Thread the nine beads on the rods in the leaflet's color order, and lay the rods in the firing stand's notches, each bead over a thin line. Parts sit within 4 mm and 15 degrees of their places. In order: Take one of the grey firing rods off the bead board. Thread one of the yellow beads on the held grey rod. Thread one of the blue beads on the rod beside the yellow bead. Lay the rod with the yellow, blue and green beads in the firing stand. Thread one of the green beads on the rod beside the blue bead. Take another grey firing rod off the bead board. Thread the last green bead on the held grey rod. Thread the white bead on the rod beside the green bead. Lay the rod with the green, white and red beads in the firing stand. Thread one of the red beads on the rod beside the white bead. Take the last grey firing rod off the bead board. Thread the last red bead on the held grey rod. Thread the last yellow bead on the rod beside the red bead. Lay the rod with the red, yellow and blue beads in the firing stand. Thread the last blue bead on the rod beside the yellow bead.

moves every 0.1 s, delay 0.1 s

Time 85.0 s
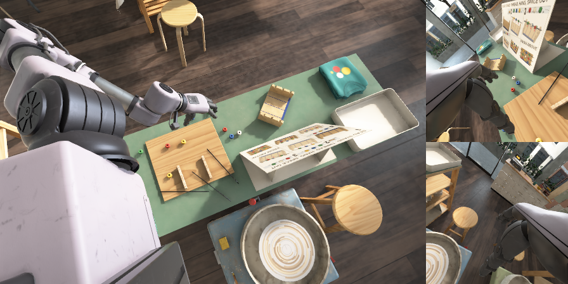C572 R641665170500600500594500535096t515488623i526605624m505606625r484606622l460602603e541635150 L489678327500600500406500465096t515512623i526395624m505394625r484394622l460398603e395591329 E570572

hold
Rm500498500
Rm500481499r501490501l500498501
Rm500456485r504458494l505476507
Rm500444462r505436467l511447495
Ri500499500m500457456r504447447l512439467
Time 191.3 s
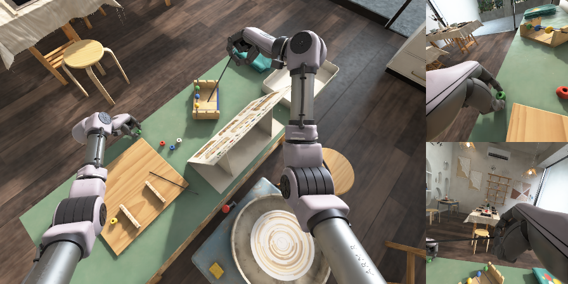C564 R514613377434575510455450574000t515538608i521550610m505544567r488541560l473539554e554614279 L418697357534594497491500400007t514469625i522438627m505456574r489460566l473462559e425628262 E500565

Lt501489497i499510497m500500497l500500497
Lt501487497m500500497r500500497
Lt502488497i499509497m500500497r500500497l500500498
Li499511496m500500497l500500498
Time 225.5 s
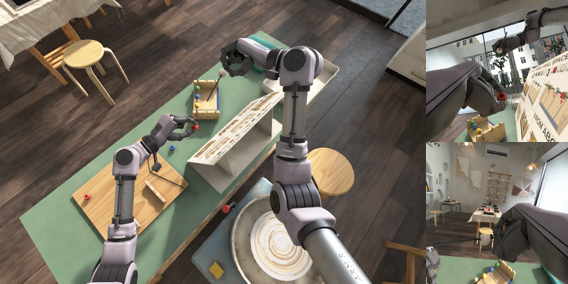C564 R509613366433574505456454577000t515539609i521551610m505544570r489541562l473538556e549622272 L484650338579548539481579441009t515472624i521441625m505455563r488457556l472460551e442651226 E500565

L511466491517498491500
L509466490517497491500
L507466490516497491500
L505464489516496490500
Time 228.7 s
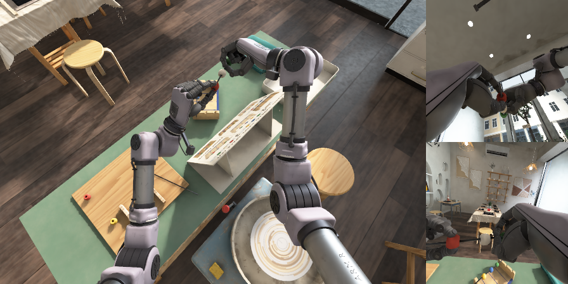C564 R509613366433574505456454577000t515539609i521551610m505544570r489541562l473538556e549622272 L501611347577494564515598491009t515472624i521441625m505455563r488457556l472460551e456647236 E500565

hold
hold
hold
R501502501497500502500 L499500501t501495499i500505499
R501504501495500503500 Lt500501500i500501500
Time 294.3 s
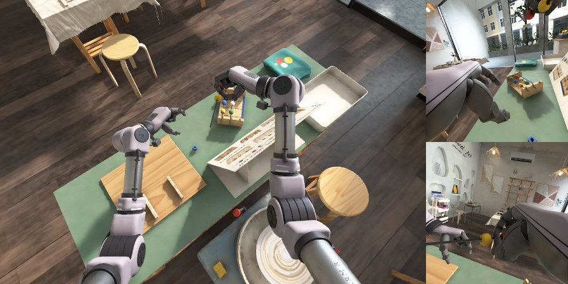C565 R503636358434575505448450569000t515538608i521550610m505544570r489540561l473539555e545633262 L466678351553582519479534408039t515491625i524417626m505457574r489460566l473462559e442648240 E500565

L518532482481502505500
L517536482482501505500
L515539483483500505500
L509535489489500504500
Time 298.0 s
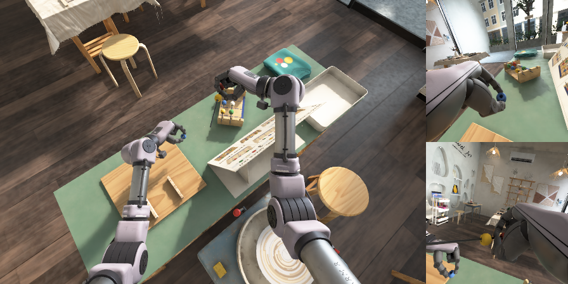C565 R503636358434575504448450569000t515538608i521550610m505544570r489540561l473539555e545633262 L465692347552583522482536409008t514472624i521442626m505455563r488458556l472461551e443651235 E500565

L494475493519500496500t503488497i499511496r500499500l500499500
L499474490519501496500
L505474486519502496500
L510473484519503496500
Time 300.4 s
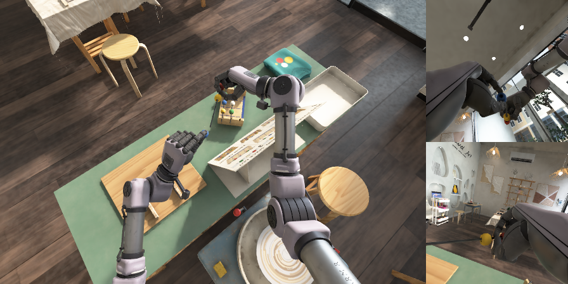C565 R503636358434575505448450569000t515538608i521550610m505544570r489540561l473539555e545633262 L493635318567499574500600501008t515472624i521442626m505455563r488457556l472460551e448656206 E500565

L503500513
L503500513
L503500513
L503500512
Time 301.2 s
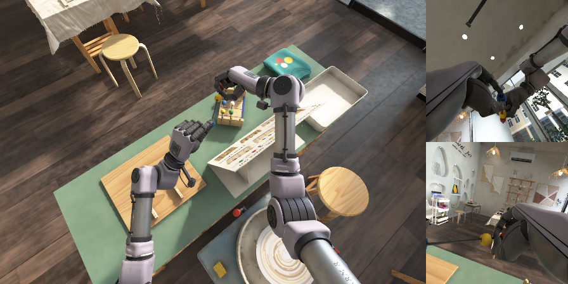C565 R502636357434575505448450569000t515538608i521550610m505544570r489540561l473539555e545633262 L495635326568500574500600500008t515472624i521442626m505455563r488457556l472460551e449656213 E500565

L501500502
L502500512500499500500
L505500523t501488497
L507499529499499500500
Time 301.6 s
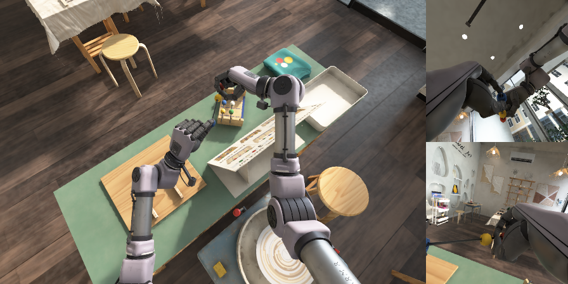C565 R503637357434575505448450569000t515538608i521550610m505544570r489540561l473539555e545633262 L496635329567500574500600500008t516472624i521442626m505455563r488457556l472460551e450655218 E500565

L506499527
L503500515
L501500505
hold
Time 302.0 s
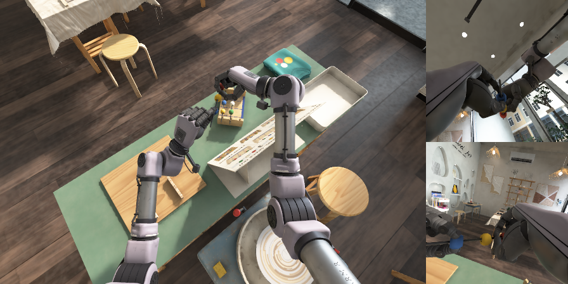C565 R502636358434575505448450569000t515538608i521550610m505544570r489540561l473539555e545633262 L498635338567500574500600500008t515472624i521442626m505455563r488457556l472460551e451654225 E500565

hold
R500503501496500501500 L499500501t502491498i499509497
R500505501493500502500 L499501501t501496499i500503499
R500504501495500501500 Lt500501500i500499500
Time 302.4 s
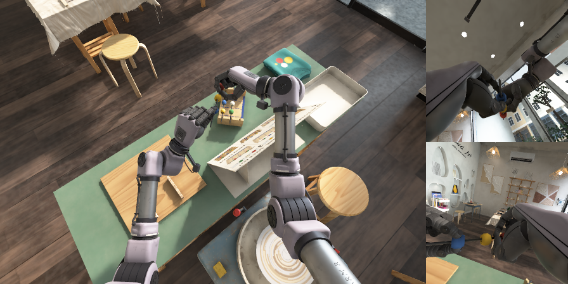C565 R502637358434575503448451570000t515538608i521550610m505544570r489540561l473539555e545633262 L498635338567501575500600499008t515472624i521442626m505455563r488457556l472460551e451654225 E500565

L500501500
R500500500 L500502500t500501500
L499502500t500501500i500499500
L499502500t500503500i500497500
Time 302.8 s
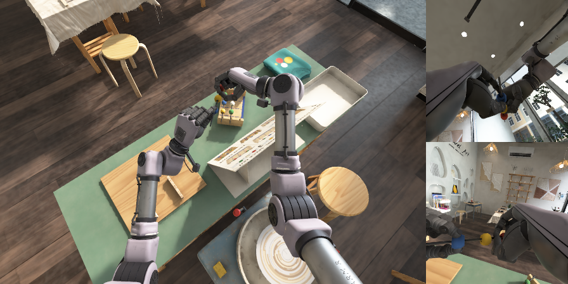C565 R502638358433574500449454572000t515538608i521550610m505544570r489540561l473539555e545632263 L497635338567501575500600499011t515474624i522440626m505455563r488457556l472460551e451653225 E500565

L498502500t501507500i501492500m500501503r500501502l500501502
L496501501t500509500i501488500m500500506r500502506l501502505
L493501501t500506500m500502507r500503507l501502506
L485501501t500502501m500500506r500502507l500501505
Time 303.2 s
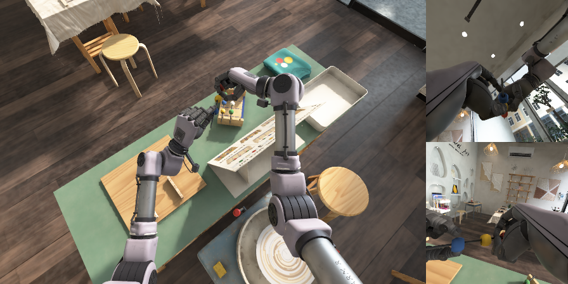C565 R503638358433574500449454572000t515538608i521550610m505544570r489540561l473539555e545632263 L496636338567501575500600499020t515480624i522433626m505456566r488458558l472461553e450654225 E500565

L478501501t500499501m500500505l500501503
L475501501t500498500r500500503l500500502
R500498500 L480501500t500498500m500500502
R501490499503500499500 L488501500m500500501l500500501
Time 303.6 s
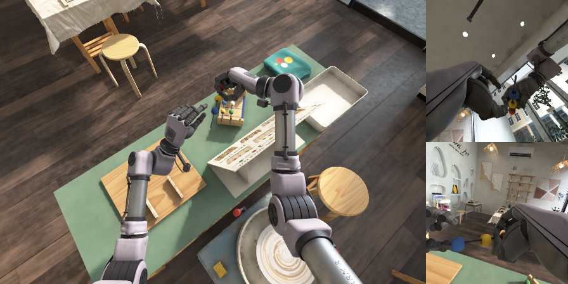C565 R502638358433574500449454572000t515538608i521550610m505544570r489540561l473539555e545632263 L487636339567501575499600499024t515481625i523427626m505456573r489460565l473462559e441654226 E500565

R500479499505500499500 Lt500499500m500500501
R500470500
R500466501499500500500
R500464501497500501500
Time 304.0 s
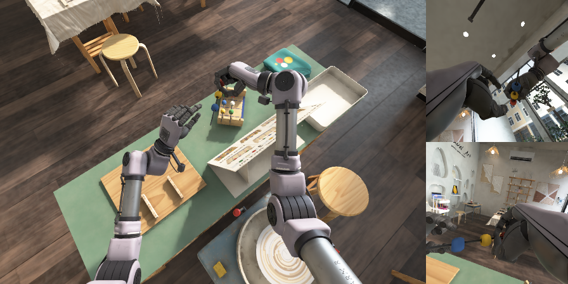C565 R502630357434575503448451570000t515538608i521550610m505544570r489540561l473539555e544632264 L485637339567501575500600499023t515480625i523427626m505456574r489460566l473462559e440654226 E500565

R500466500497500501500
R500473500
R500480500498499500500
R500490500
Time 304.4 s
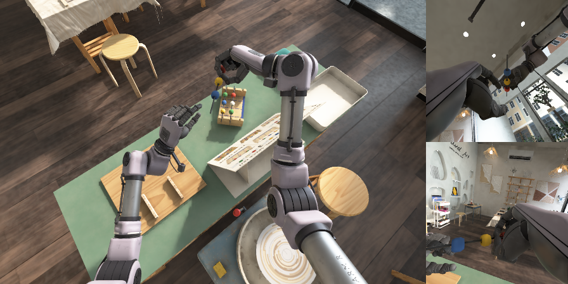C565 R502616358433574501449453572000t515538608i521550610m505544570r489540561l473539555e544626269 L486637339567501575500600499023t515480625i523427626m505456574r489460566l473462559e440654226 E500565

hold
hold
hold
B503503506
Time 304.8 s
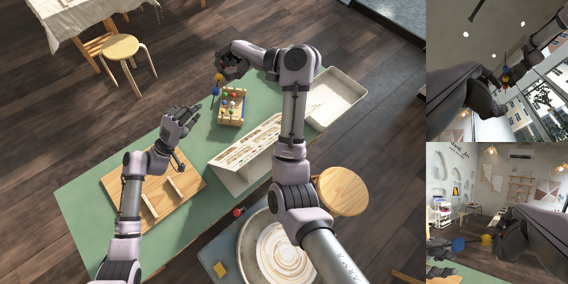C565 R502614357433574499448454572000t515538608i521550610m505544570r489540561l473539555e544626269 L486637339567501575500600499023t515480625i523427626m505456574r489460566l473462559e440654226 E500565

B507508517
B513514531
B519520545
B523525556
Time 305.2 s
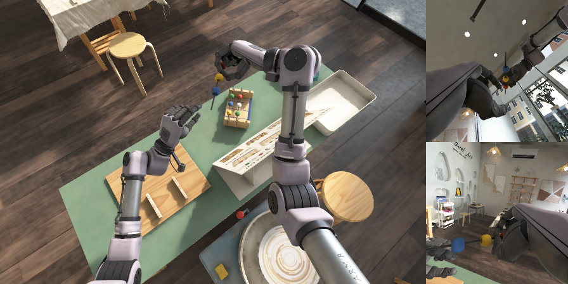C565 R500608361433574496445454570000t515538608i521550610m505544570r489540561l473539555e542620277 L484631341563501577500600499023t515480625i523427626m505456574r489460566l473462559e441648227 E500565

B526529564
B529533572
B531536577
B532537579
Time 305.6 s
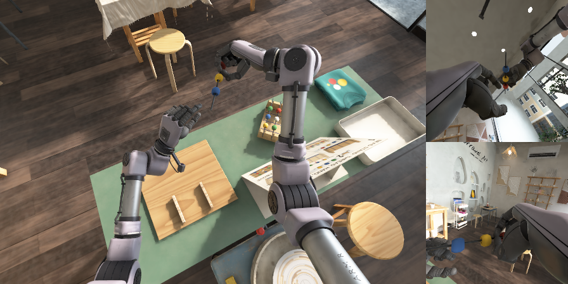C565 R498611362433574498447454572000t515538608i521550610m505544570r489540561l473539555e540623274 L481634343566501575500600499023t515480625i523427626m505456574r489460566l473462559e437651229 E500565

B531536577
R501500499500501500500 B530534574
B528531569
B524527560
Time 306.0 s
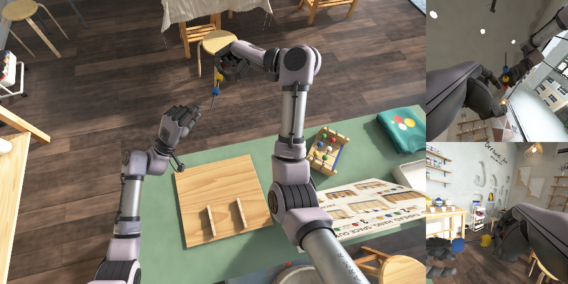C565 R499611360433574498446454571000t515538608i521550610m505544570r489540561l473539555e542622272 L482633340565501576500600499023t515480625i523427626m505456574r489460566l473462559e439650226 E500565

B520522550
B516517538
B510511524
Rt503505498i500496497l500500501 B504505511
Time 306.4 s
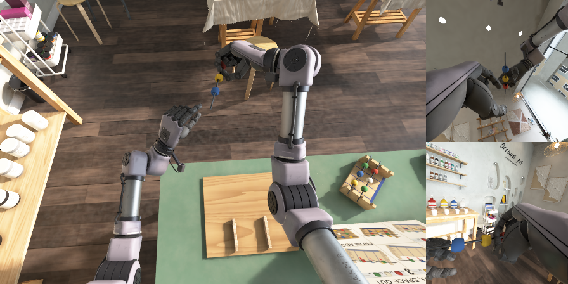C565 R498610358433574498447454571000t515538608i521550610m505544570r489540561l473539555e542622270 L482633339565501576499600499023t515480625i523427626m505456574r489460566l473462559e439650225 E500565

hold
hold
hold
hold
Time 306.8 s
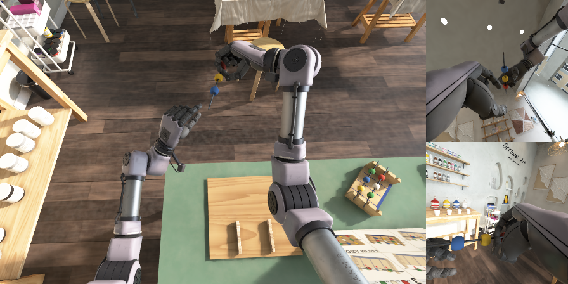C565 R505614359433574500449454572000t515538608i521550610m505544570r489540561l473539556e546626270 L488636340567501574500600499023t515480625i523427626m505456574r489460566l473462559e442653227 E500565

hold
hold
R505505503500504499500
R511511507500508499500
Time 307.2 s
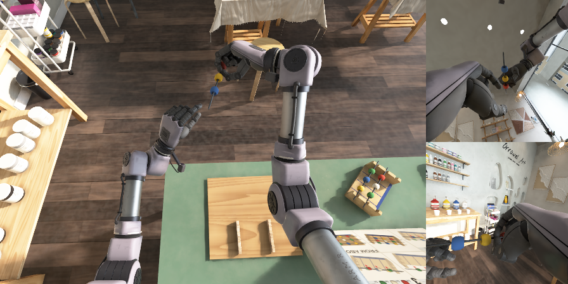C565 R505614359433574500449454573000t515538608i521550610m505544570r489540561l473539556e546626270 L488636340567501575500600499023t515480625i523427626m505456574r489460566l473462559e442653227 E500565

R518518510499512498500
R523523512498516497500
R526526514498519496500
R527527514498519497500
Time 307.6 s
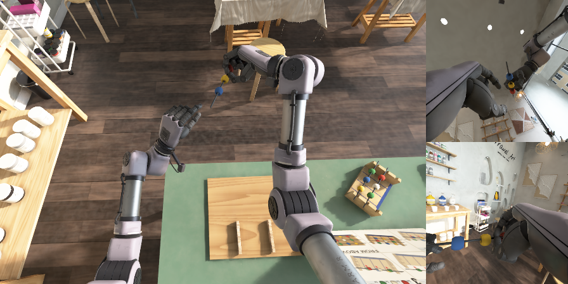C565 R513622364437577511462457582000t515538608i521550610m505544570r489540561l473539556e547631266 L488636340567501575500600499023t515480625i523427626m505456574r489460566l473462559e442653227 E500565

R528527514498519497500
R529528513498520496500
R529527512498520496500
R529527511497520497500
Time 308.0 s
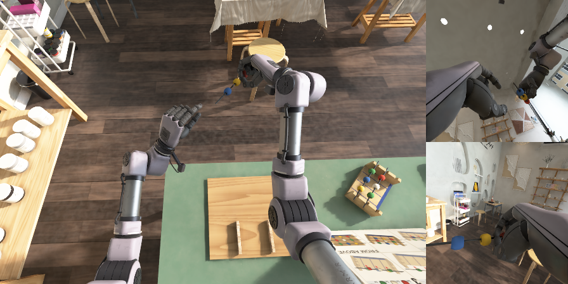C565 R524632369444580523482461590000t515538608i521550610m505544570r489540561l473539556e548634262 L488636340567501575500600499023t515480625i523427626m505456574r489460566l473462559e442653227 E500565

R530526510497521497500
R530525509497521497500
R529525508496520497500
R530524508496520497500
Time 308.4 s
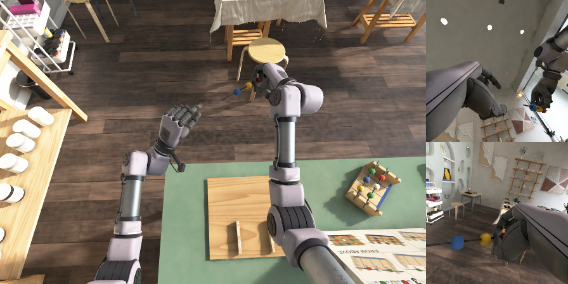C565 R538644374457583535510466593000t515538608i521550610m505544570r489540561l473539556e547637258 L488636340567501575500600499023t515480625i523427626m505456574r489460566l473462559e442653227 E500565

R531523506496520498500
R531523504496520498500
R532523502495520498500
R532522501495520499500
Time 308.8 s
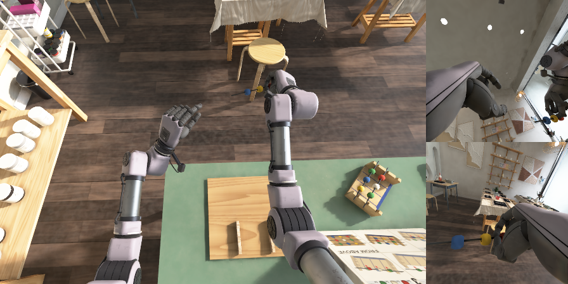C565 R550653377469586540532470590000t515538608i521550610m505544570r489540561l473539556e548638257 L488636340567501575500600499023t515480625i523427626m505456574r489460566l473462559e442653227 E500565

R533520499495520499500
R535520497495520499500
R536518494495520500500
R537517491494520500500
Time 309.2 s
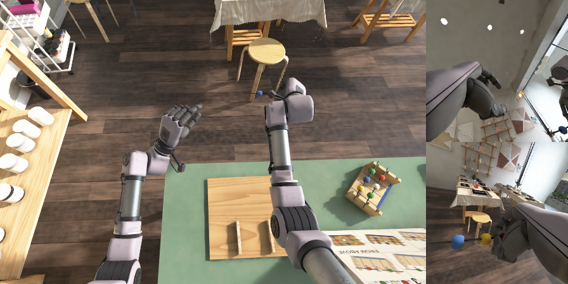C565 R567663376482590540559477578000t515538608i521550610m505544570r489540561l473539556e551638258 L488636340567501575500600499023t515480625i523427626m505456574r489460566l473462559e442653227 E500565

R539516487494519500500
R540514483494519501500
R540512479494519502500
R540511476494519502500
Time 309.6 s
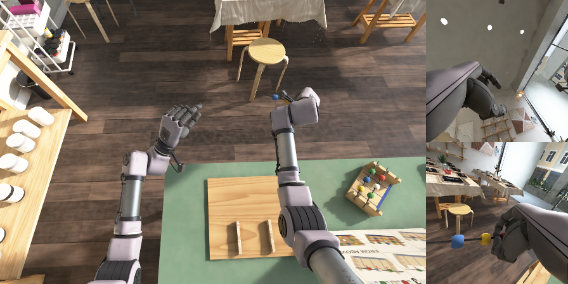C565 R582669371491593537576483562000t515538608i521550610m505544570r489540561l473539556e555638257 L488636340567501575500600499023t515480625i523427626m505456574r489460566l473462559e442653227 E500565

R539509474494519502500
R539509472494519503500
R536508473495519503500
R534509472495519503500
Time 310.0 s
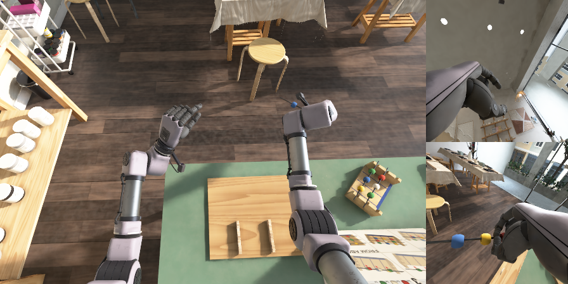C565 R599673360497595531591491540000t515538608i521550610m505544570r489540561l473539556e562640255 L488636340567501575500600499023t515480625i523427626m505456574r489460566l473462559e442653227 E500565

R534509471495519503500
R533508471496519504500
R532508471496519504500
R531508469496520504500
